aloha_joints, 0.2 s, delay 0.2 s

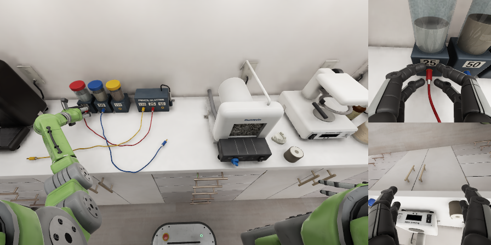R joints 81 -3 42 90 148 145 -31, 253 -618 79, 44 -16 -89, 11 99 -13, 126, tips 18 -74 147, 18 74 147, -18 74 147, -18 -74 147. L joints 40 31 18 48 58 -63 57, 714 550 59, 85 1 -53, 2 -100 1, 19, tips 18 19 145, 18 -15 145, -18 -17 145, -18 17 145. Torso joints 744. Base. Camera 110 -2 675, 63 -2 -78, -3 -100 0
[0.694, 0.550, 0.306, 0.836, 1.017, -1.100, 0.993, 0.15, 0.018, 0.019, 0.145, 0.018, -0.015, 0.145, -0.018, -0.017, 0.145, -0.018, 0.017, 0.145, 1.413, -0.060, 0.727, 1.564, 2.590, 2.525, -0.537, 1.00, 0.018, -0.074, 0.147, 0.018, 0.074, 0.147, -0.018, 0.074, 0.147, -0.018, -0.074, 0.147, 0.744, 0.000, 0.000, 0.000]

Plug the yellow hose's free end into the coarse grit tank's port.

[0.687, 0.373, 0.459, 1.004, 0.844, -1.133, 1.264, 0.35, 0.018, 0.030, 0.147, 0.018, -0.029, 0.147, -0.018, -0.031, 0.147, -0.018, 0.031, 0.147, 1.414, -0.061, 0.728, 1.564, 2.590, 2.526, -0.539, 1.00, 0.018, -0.074, 0.147, 0.018, 0.074, 0.147, -0.018, 0.074, 0.147, -0.018, -0.074, 0.147, 0.744, 0.000, 0.000, 0.001]
